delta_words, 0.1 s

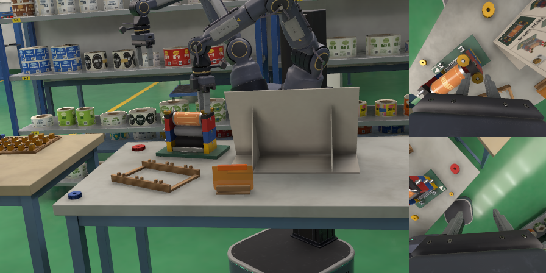R -267 243 2172, 0 100 0, -62 0 78, 70. L -30 384 1824, 0 100 0, 43 0 -90, 32. Base. Camera 565, -2 26 97, 100 8 0

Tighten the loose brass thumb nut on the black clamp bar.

R right 0 tipaway 0 L left 1 down 1 near 2 ccw 20 B500500500
